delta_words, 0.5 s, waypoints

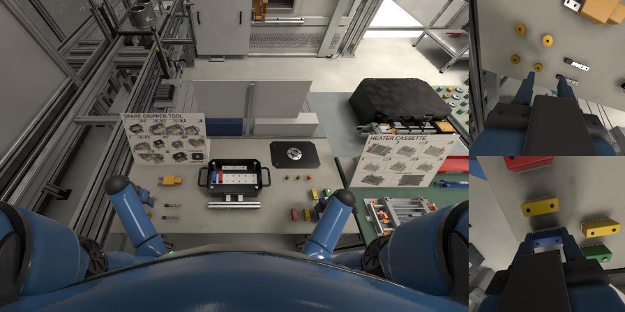R 409 872 216, 0 100 0, 0 0 100, 55. L -399 794 237, 0 100 0, 98 0 18, 48. Base. Head 0 58. Camera 906, 0 85 53, 100 0 0

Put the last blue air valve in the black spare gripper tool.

R left 53 up 82 away 22 close 13 L right 0 B500500500 E500500
